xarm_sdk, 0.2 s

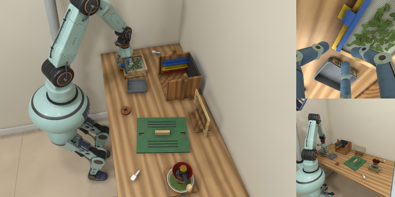R 279 295 93, 0 0 -100, 97 23 0, 37, tips 0 -41 147, 17 9 146, -17 10 147. Base. Camera 436 -863 1164, -1 63 -77, 100 1 -1
arm.set_servo_cartesian([279.2, 294.7, 92.6, 179.8, 0.0, 103.1])
arm.set_gripper_position(220)
arm.move_thumb(0.0, -40.9, 146.9)
arm.move_index(16.7, 9.4, 146.3)
arm.move_middle(-16.5, 9.6, 146.8)
base.move(0.0, 0.0, 0.0)

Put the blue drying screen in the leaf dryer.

arm.set_servo_cartesian([268.8, 327.6, 91.6, 179.8, 0.0, 103.6])
arm.set_gripper_position(221)
arm.move_thumb(0.0, -41.1, 147.0)
arm.move_index(16.9, 9.6, 146.4)
arm.move_middle(-17.0, 9.4, 147.1)
base.move(-0.1, -0.1, 0.0)
